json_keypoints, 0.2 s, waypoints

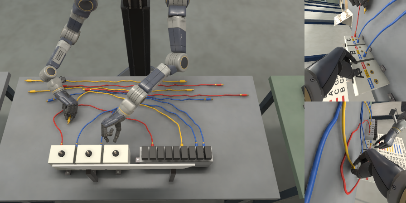R 529 -328 19, 74 -13 -66, 22 97 5, 0, tips 13 37 125, 16 59 126, 7 45 64, -10 43 56, -22 42 51. L 680 -95 113, 73 -3 -68, 0 100 -4, 7, tips 15 -31 124, 15 -63 126, 6 -44 74, -9 -40 66, -21 -39 59. Base. Camera 1076 81 1202, -47 1 -88, 1 100 0
{"right": {"points": [440.4, -312.2, 98.2, 526.6, -338.0, 18.2, 531.0, -318.5, 19.1], "thumb": [13.4, 36.8, 124.6], "index": [16.2, 59.0, 125.9], "middle": [6.8, 44.5, 63.5], "ring": [-9.9, 43.2, 56.0], "little": [-21.8, 41.9, 51.0]}, "left": {"points": [591.5, -91.7, 194.8, 679.6, -81.7, 112.8, 679.5, -108.6, 113.9], "thumb": [14.6, -31.2, 124.5], "index": [15.4, -62.7, 125.8], "middle": [6.2, -43.6, 73.9], "ring": [-9.5, -40.5, 65.7], "little": [-21.5, -38.7, 59.2]}, "base": [0.0, 0.0, 0.000]}

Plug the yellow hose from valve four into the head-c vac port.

{"right": {"points": [443.6, -300.5, 122.1, 530.2, -348.1, 53.2, 538.9, -329.1, 54.1], "thumb": [15.4, 43.8, 122.6], "index": [17.1, 53.0, 123.9], "middle": [6.8, 44.8, 65.3], "ring": [-9.9, 42.2, 59.2], "little": [-20.8, 40.9, 53.0]}, "left": {"points": [591.7, -91.6, 195.3, 679.6, -81.6, 113.0, 679.4, -108.6, 114.1], "thumb": [14.9, -30.5, 124.4], "index": [14.7, -63.4, 125.9], "middle": [6.8, -42.7, 72.7], "ring": [-9.5, -39.6, 64.7], "little": [-21.1, -38.8, 58.7]}, "base": [-0.6, 0.0, 0.000]}
